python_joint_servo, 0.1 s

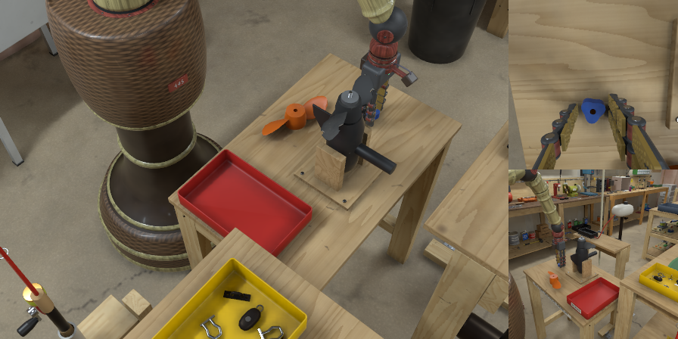R joints -32 48 23 79 0 29 -155, 572 337 26, 0 0 -100, 11 -99 0, 46. Torso joints 277. Camera 1144 -529 1162, -46 37 -81, 67 74 -4
arm.servo_j([-0.554, 0.841, 0.409, 1.382, 0.006, 0.499, -2.701])
arm.gripper.move(0.046)
torso.move(0.277)

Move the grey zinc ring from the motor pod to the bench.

arm.servo_j([-0.553, 0.818, 0.407, 1.394, 0.005, 0.511, -2.702])
